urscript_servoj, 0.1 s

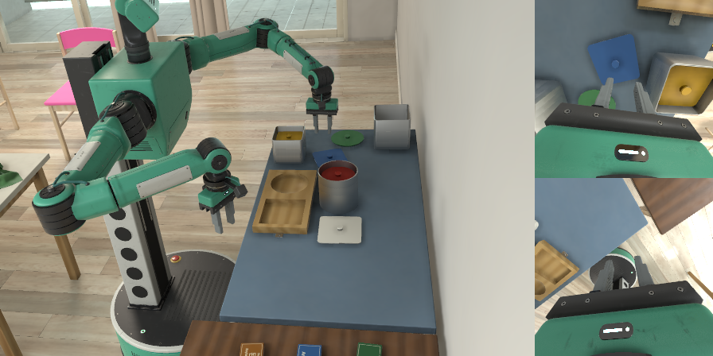R joints 103 92 -98 126 -87 94 -119, 397 -459 242, 0 0 -100, -45 -89 0, 37. L joints 87 50 -100 101 86 -79 -44, 585 272 125, -1 0 -100, -100 9 1, 37. Torso joints 624. Base. Camera 789 -1594 1131, -19 82 -54, 98 17 -9
servoj([1.8017, 1.5990, -1.7130, 2.1987, -1.5233, 1.6465, -2.0691]) # right
rq_move(169) # right
servoj([1.5238, 0.8755, -1.7376, 1.7631, 1.5077, -1.3761, -0.7631]) # left
rq_move(168) # left
set_torso([0.624])
set_base([0.000, 0.000, 0.0000])

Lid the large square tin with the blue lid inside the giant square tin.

servoj([1.8024, 1.5997, -1.7123, 2.1997, -1.5229, 1.6467, -2.0687]) # right
servoj([1.4563, 0.8252, -1.7456, 1.6710, 1.4651, -1.3157, -0.7926]) # left
set_base([0.000, 0.000, -0.0002])
